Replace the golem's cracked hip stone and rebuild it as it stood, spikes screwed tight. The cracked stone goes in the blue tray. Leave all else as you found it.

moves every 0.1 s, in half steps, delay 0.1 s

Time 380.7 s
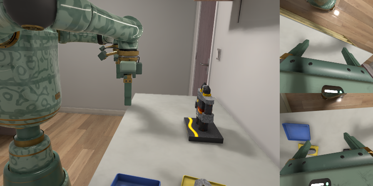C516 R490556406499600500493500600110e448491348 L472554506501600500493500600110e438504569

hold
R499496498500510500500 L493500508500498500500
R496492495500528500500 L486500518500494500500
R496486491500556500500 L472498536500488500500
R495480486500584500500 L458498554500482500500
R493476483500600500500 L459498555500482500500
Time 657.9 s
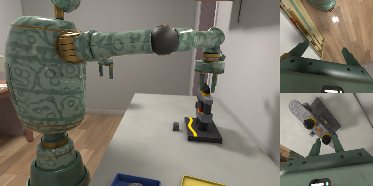C516 R573560455500600500584500445039e517506408 L443568569501600501432500573110e381510606

R500498500500388500500
R499498498500388500500
R499498498500388500500
R499498498500388500500
R500498500500390500500
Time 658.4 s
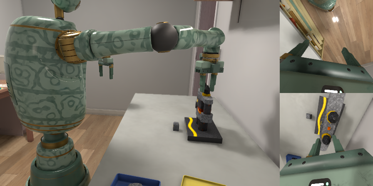C516 R573560455500600500586500552039e517504409 L443568569501600501432500573110e381510606

R500498500500398500500
R500500500499412498500
R497500500500448500500
R497500500500482500500
R499498498
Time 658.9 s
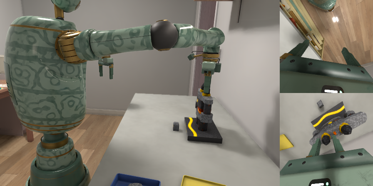C516 R573560455500600500540500592039e517503409 L443568569501600501432500573110e381510606

R499498498500500500500
hold
hold
R500500500500500500485
hold
hold
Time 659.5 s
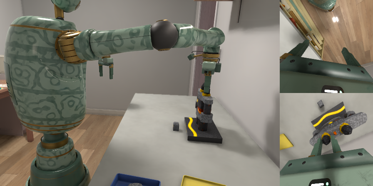C516 R573560455500600500540500592026e517503409 L443568569501600501432500573110e381510606

R500498500500500500497
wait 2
R500498500500506500500
R500500500500536500500
R500500500500568500500
R500500500500592500500
R500500500500606500500
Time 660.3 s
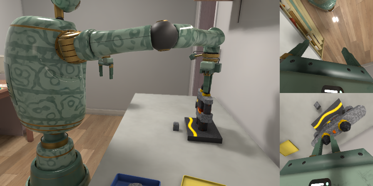C516 R573560455500600500568500574026e517504409 L443568569501600501432500573110e381510606

R500500500500612500500
R500500500500612500500
R498500501500612500500
R498500501502614499500
R498500501502614499500
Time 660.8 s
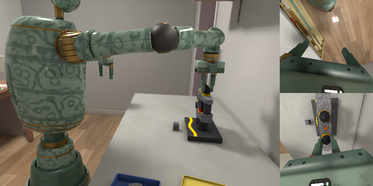C516 R573560455500600500598500482026e517506409 L443568569501600501432500573110e381510606

R498500501500612500500
R498500501500612500500
R498500501502614499500
R498500501502612499500
R498500501502612499500
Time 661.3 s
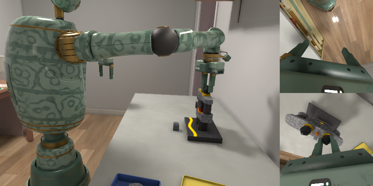C516 R573560455500600500535500406026e517508408 L443568569501600501432500573110e381510606

R498500501501614502500
R498502501503614500500
R498502501502612499500
R498502501502612499500
R498500501503612500500
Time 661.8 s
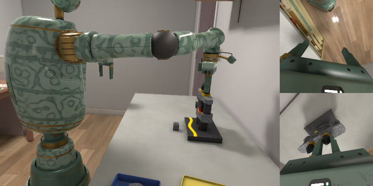C516 R573560455500600499438500421026e518511409 L443568569501600501432500573110e381510606

R498500501503612500500
R498500501502612499500
R498500501502612499500
R500500503502614499500
R500500503502614499500
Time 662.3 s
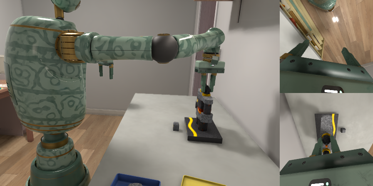C516 R573560455500600499401500511026e518514409 L443568569501600501432500573110e381510606

R500500503502612499500
R500500503502610499500
R498500501502602499500
R498500501502586499500
R501500502502552499500
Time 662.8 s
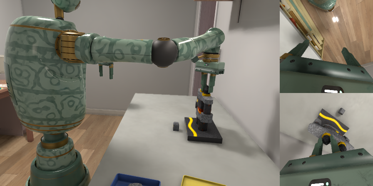C516 R573560455500600500453500588026e518517409 L443568569501600501432500573110e381510606

hold
hold
R501500502500500500500
hold
hold
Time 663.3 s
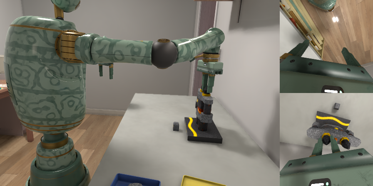C516 R573560455499600499468500595026e518517410 L443568569501600501432500573110e381510606

R500500500502498499514
hold
R500500500
hold
R500498500500494500500
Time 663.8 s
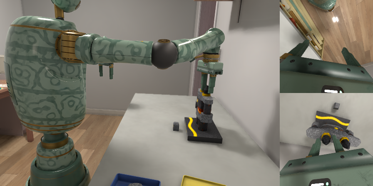C516 R573560455500600500467500595040e518517409 L443568569501600501432500573110e381510606

R499498498500466500500
R499500498500432500500
R499500498499406498500
R498498501499394498500
R498498501500390500500
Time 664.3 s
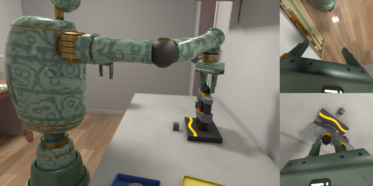C516 R573560455500600500424500565040e518515409 L443568569501600501432500573110e381510606

R500498500500388500500
R500498500500388500500
R499498498499388498500
R499498498499388498500
R499498498500388500500
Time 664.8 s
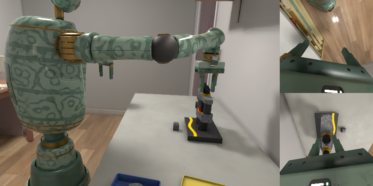C516 R573560455500600500405500470040e518512408 L443568569501600501432500573110e381510606

R498500501500388500500
R498500501499388498500
R500498500499388498500
R499498498500388500500
R500498500500388500500
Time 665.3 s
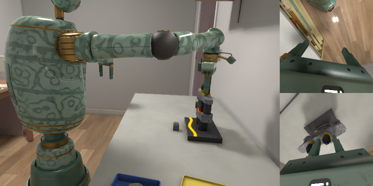C516 R573560455500600500475500403040e517509408 L443568569501600501432500573110e381510606

R500500500500388500500
R498498501500388500500
R499498498499388498500
R499498498499388498500
R499498498500388500500
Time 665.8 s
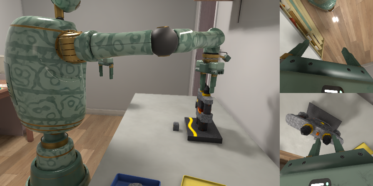C516 R573560455500600500569500428040e517507408 L443568569501600501432500573110e381510606

R498498501500388500500
R500498500500388500500
R499500498498388501500
R499500498500388500500
R500498500500388500500
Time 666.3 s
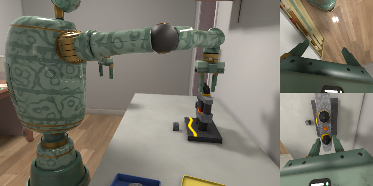C516 R573560455500600500598500521040e517504409 L443568569501600501432500573110e381510606

R499498498500390500500
R498498501500398500500
R499500498500414500500
R499500498500450500500
R499498498500482500500
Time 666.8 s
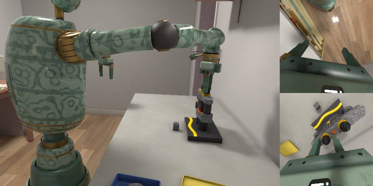C516 R573560455500600500546500589040e517503409 L443568569501600501432500573110e381510606

hold
hold
R500500500500500500484
hold
hold
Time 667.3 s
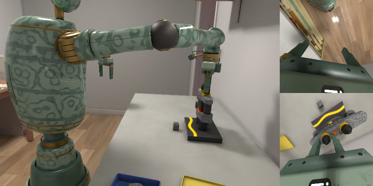C516 R573560455500600500543500590027e517503409 L443568569501600501432500573110e381510606

hold
R500500500500506500500
R500500500500534500496
R498500501500566500500
R498500501500590500500
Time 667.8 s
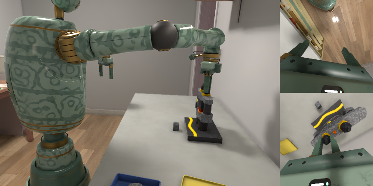C516 R573560455500600500563500578025e517503409 L443568569501600501432500573110e381510606

R498500501500602500500
R498502501500608500500
R498502501500610500500
R498502501500610500500
R498502501500610500500
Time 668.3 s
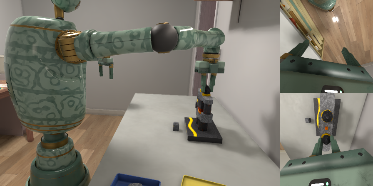C516 R573560455500600500600500492025e517505409 L443568569501600501432500573110e381510606

R498504501500610500500
R498504501502610499500
R498504501502610499500
R498504501500610500500
R498504501500610500500
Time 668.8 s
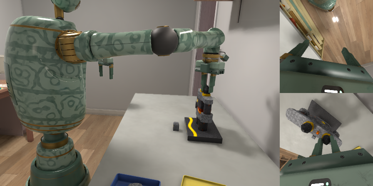C516 R573560455500600500548500412025e517507409 L443568569501600501432500573110e381510606

R498506501502610499500
R498506501502610499500
R498506501501610502500
R498506501503608500500
R498506501503610500500
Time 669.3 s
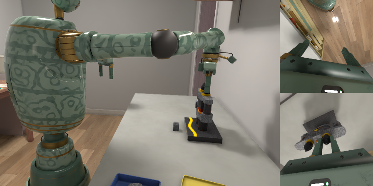C516 R573560455500600499452499412025e518510409 L443568569501600501432500573110e381510606

R498506501503612500500
R498506501503612500500
R498506501502610499500
R498506501502608499500
R498504501502600499500
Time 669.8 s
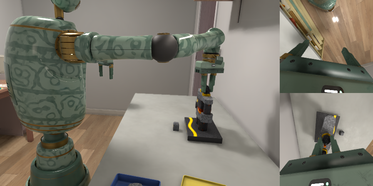C516 R573560455500600499402500482025e518512409 L443568569501600501432500573110e381510606

R498504501502586499500
R498504501502554499500
hold
hold
R498504501500502500500
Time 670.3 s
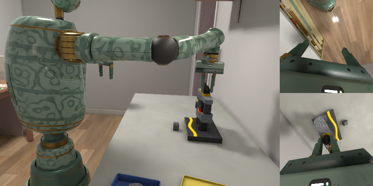C516 R573560455500600500405500531025e518514409 L443568569501600501432500573110e381510606

R498504501500506500500
R498504501500524500500
R498504501500544500500
R498504501500556500500
R498504501501556502500
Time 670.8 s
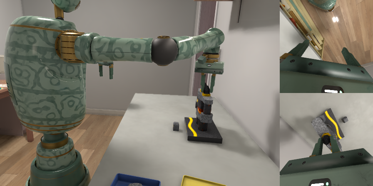C516 R573560455500600500416500554025e518515409 L443568569501600501432500573110e381510606

R498504501501536502500
hold
hold
R498504501500504500515
hold
